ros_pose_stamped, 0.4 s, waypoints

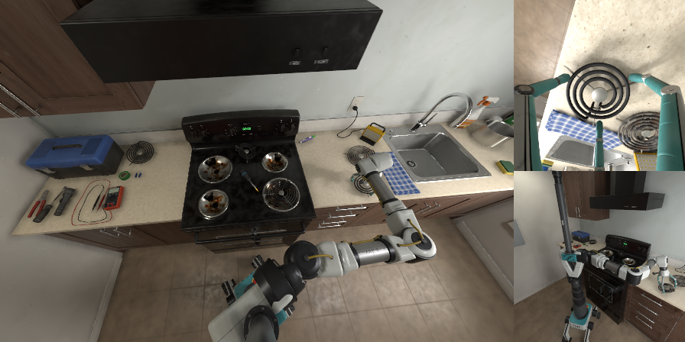R 96 -894 40, -7 -33 -94, 87 -48 10, 130, tips 0 -71 199, 62 36 199, -62 36 200. Base. Head -36 56. Camera 59 -56 957, 45 -32 -83, -58 -81 -1
pose: {position: {x: 0.0964, y: -0.8937, z: 0.0403}, orientation: {x: 0.851, y: 0.496, z: -0.116, w: 0.125}}
gripper: {position: 0.1302}
thumb: {thumb_x: 0.0000, thumb_y: -0.0708, thumb_z: 0.1992}
index: {index_x: 0.0620, index_y: 0.0360, index_z: 0.1994}
middle: {middle_x: -0.0621, middle_y: 0.0364, middle_z: 0.1995}
base: {forward: 0.0000, left: 0.0000, turn_left: 0.000}
head: {pan: -0.620, tilt: 0.978}

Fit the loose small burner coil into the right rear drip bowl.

pose: {position: {x: 0.0967, y: -0.8922, z: 0.1182}, orientation: {x: 0.851, y: 0.497, z: -0.117, w: 0.125}}
gripper: {position: 0.1157}
thumb: {thumb_x: 0.0000, thumb_y: -0.0505, thumb_z: 0.2000}
index: {index_x: 0.0364, index_y: 0.0207, index_z: 0.2001}
middle: {middle_x: -0.0349, middle_y: 0.0190, middle_z: 0.2001}
base: {forward: 0.0000, left: -0.0001, turn_left: 0.000}
